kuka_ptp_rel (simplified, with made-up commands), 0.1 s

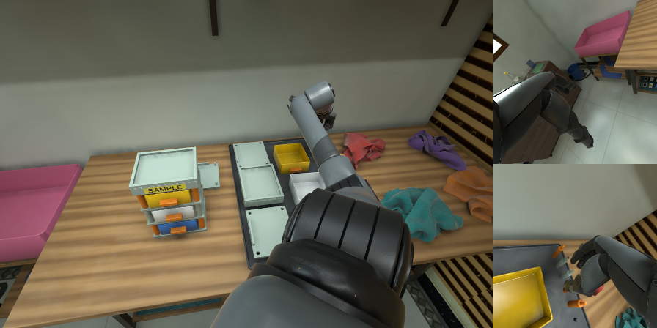R joints -8 50 45 68 11 -77 52, 225 -860 136, 1 1 -100, -16 -99 -1, 37, tips 17 20 124, 26 74 124, 6 74 125, -13 40 67. L joints 10 -9 5 144 -8 -115 -9, 427 269 244, 0 0 -100, -100 0 0, 96, tips 17 13 122, 29 -106 123, 6 -107 125, -18 -107 121. Torso joints 653. Base. Head -61 42. Camera 91 -73 655, 36 -65 -67, -87 -49 0

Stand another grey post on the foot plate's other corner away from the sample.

R: PTP_REL {A1 1.09, A2 0.81, A3 -0.44, A4 -3.63, A5 -0.97, A6 1.06, A7 2.22}
R: GRIP(37.3)
